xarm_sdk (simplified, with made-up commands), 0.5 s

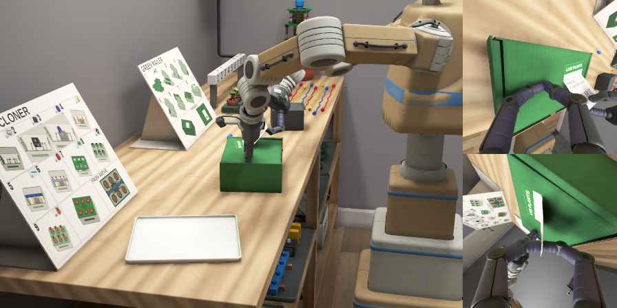R 448 85 924, 21 80 -56, -76 -23 -61, 0, tips 0 -4 128, 0 9 129. L 461 202 890, 19 -55 -82, 25 -78 58, 0, tips 0 12 147, 0 0 144. Base. Camera 88 1856 1409, 23 -93 -29, -97 -24 0
right.set_servo_cartesian([448.1, 85.2, 924.2, -132.8, 34.1, -42.1])
right.set_gripper_position(0)
right.move_thumb(0.0, -3.8, 128.3)
right.move_index(0.0, 8.7, 128.6)
left.set_servo_cartesian([461.4, 201.6, 890.2, 144.8, -0.4, 18.2])
left.set_gripper_position(0)
left.move_thumb(0.0, 12.2, 146.7)
left.move_index(0.0, 0.1, 144.1)
base.move(0.0, 0.0, 0.0)

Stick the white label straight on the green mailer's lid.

right.set_servo_cartesian([469.2, 91.5, 952.4, -135.5, 35.3, -44.0])
right.move_thumb(0.0, 3.2, 124.9)
right.move_index(0.0, -0.5, 124.7)
left.set_servo_cartesian([460.1, 200.3, 885.0, 144.6, 0.0, 18.2])
left.move_thumb(0.0, 8.2, 144.7)
left.move_index(0.0, -2.5, 144.9)
base.move(0.1, 0.0, 0.0)
